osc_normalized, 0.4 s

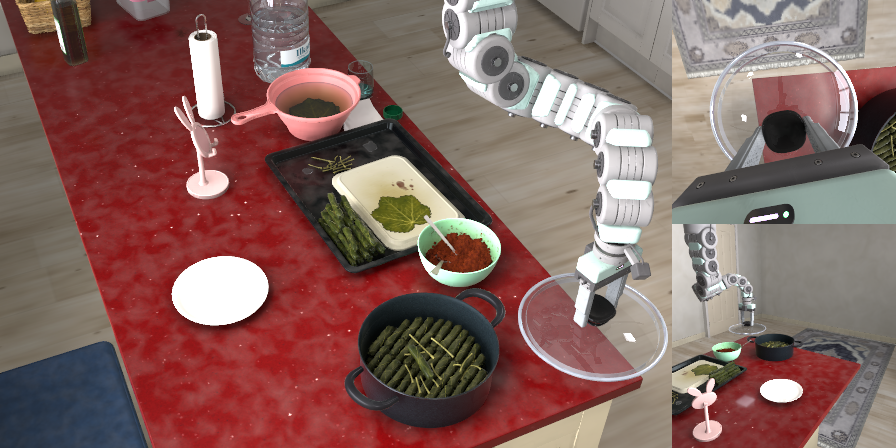R -106 346 135, 0 0 -100, 85 53 0, 64. Base. Camera 375 1473 1335, 0 -75 -66, -100 1 -1

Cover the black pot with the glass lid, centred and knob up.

[0.362, 0.045, 0.195, 0.000, 0.000, 0.000, 0.01, 0.000, 0.000, 0.000]
